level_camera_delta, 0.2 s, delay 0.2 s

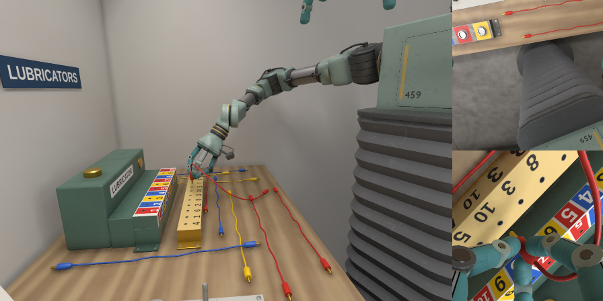R -121 277 844, -56 78 -28, -71 -63 -32, 11, tips 0 -17 147, 12 0 144, -12 1 144. L 195 -134 489, 0 100 0, -41 0 91, 142, tips 0 82 147, 71 -41 147, -71 -41 147. Base. Camera 384, -1 23 97, 100 3 0

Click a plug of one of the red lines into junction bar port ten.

R495512503499503502489t500502499i482498491m518497490 L500500500500500500500 B500500500
